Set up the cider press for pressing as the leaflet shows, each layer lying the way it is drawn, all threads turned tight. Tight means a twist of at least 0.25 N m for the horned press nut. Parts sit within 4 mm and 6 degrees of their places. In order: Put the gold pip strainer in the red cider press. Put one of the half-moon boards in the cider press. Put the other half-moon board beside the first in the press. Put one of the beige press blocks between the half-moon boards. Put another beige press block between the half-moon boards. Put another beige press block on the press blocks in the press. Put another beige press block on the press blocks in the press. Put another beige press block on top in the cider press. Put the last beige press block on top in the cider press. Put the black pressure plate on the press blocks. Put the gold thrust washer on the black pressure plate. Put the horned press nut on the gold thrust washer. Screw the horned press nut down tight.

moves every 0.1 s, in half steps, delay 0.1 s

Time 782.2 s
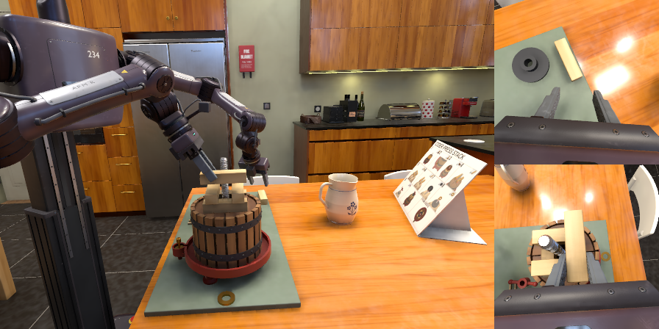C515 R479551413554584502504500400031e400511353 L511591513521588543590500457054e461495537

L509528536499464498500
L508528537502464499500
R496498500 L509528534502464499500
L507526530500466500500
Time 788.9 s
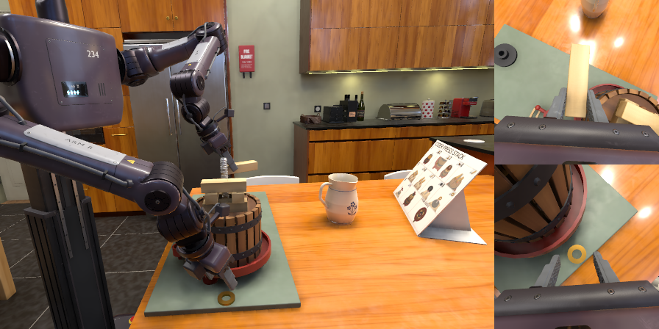C515 R483604382527589537581500441054e398506347 L487558457545587518537500407031e471454502

L465472406500536500500e484468430
L465472410498534501500e486478447
L473478431498528501500
L483486455500520500500
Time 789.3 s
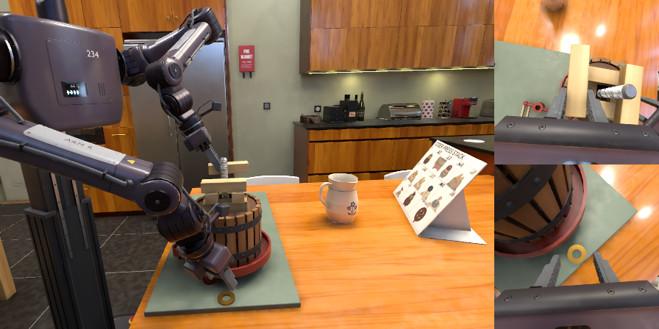C515 R483604382527589537581500441054e398506347 L479552437548587505511500401031e467447488

L492492480
L495496496
hold
hold
hold
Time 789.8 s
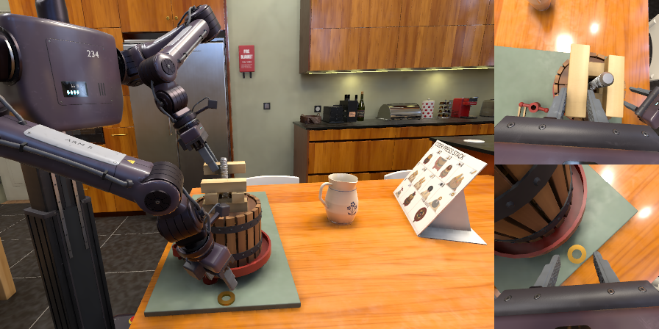C515 R483604382527589537581500441054e398506347 L478551432548588503505500400031e466446484

L497500504
R496498502 L498502505
R497498504
L499498503
hold
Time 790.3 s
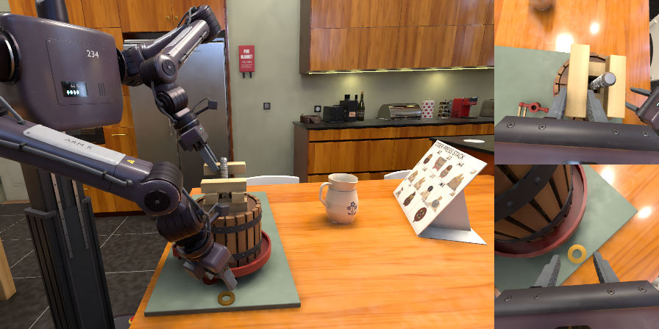C515 R483604382527589536581500441054e398506347 L478551433548588503505500400031e466446485

hold
L498512496499502498500
L498526492
L497530495
